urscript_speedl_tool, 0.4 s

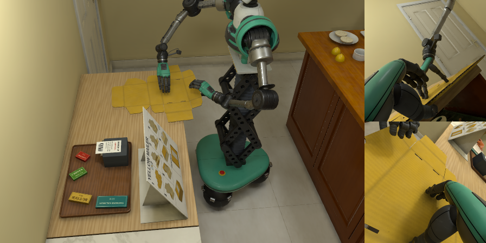R -87 1231 1719, -1 100 -3, 16 -3 -99, 96, tips 15 -13 122, 21 106 124, 5 105 124, -13 107 122, -28 104 102. L 82 1204 1642, -69 53 49, 43 85 -31, 49, tips 15 -13 125, 21 -78 125, 4 -77 125, -12 -79 122, -28 -80 109. Base. Camera 2126, 0 66 75, 100 0 0

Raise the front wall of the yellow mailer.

speedl(in_tool([0.000, 0.000, 0.000, 0.00, 0.00, 0.00]), a=5) # right
rq_move(0) # right
set_thumb([0.000, 0.000, 0.000]) # right
set_index([0.000, 0.000, 0.000]) # right
set_middle([-0.003, 0.002, 0.002]) # right
set_ring([0.000, 0.000, 0.000]) # right
set_little([0.000, 0.000, 0.000]) # right
speedl(in_tool([-0.045, -0.091, 0.008, -0.41, -0.09, -0.07]), a=5) # left
rq_move(154) # left
set_thumb([0.002, -0.004, -0.002]) # left
set_index([0.000, 0.000, 0.000]) # left
set_middle([0.000, 0.000, 0.000]) # left
set_ring([0.000, 0.000, 0.000]) # left
set_little([0.000, 0.000, 0.000]) # left
set_base([0.000, 0.000, 0.000])
